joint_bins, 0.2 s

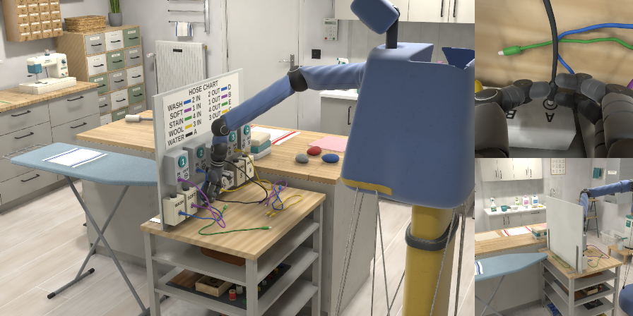R joints 83 24 -113 78 -56 -11 51, 900 -129 77, 21 1 -98, -5 100 0, 6, tips 0 -17 159, 15 11 161, -15 12 161. Torso joints 895. Base. Camera -515 1993 1134, 49 -81 -32, -86 -51 -2

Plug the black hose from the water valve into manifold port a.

128 127 128 125 129 130 127 0 128 130 126 128 127 128 128 127 127 128 128 128 128
